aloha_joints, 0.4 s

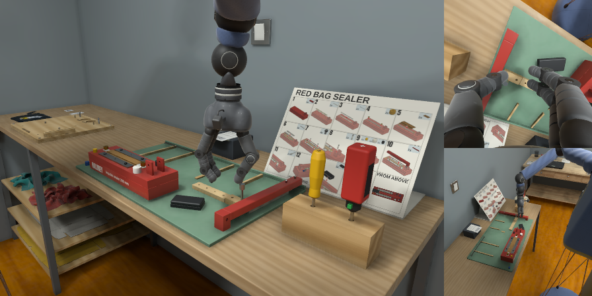R joints 89 47 -119 104 -62 -7 21, 686 -316 109, -2 1 -100, -56 83 2, 39, tips 0 -31 177, 15 30 178, -15 30 178. Torso joints 900. Camera 260 -917 406, 54 79 -30, 82 -57 0
[1.549, 0.816, -2.074, 1.816, -1.075, -0.123, 0.370, 0.25, 0.000, -0.031, 0.177, 0.015, 0.030, 0.178, -0.015, 0.030, 0.178, 0.900]

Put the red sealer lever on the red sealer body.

[1.502, 0.860, -2.055, 1.745, -1.057, -0.124, 0.664, 0.25, 0.000, -0.031, 0.177, 0.015, 0.030, 0.178, -0.015, 0.030, 0.178, 0.899]
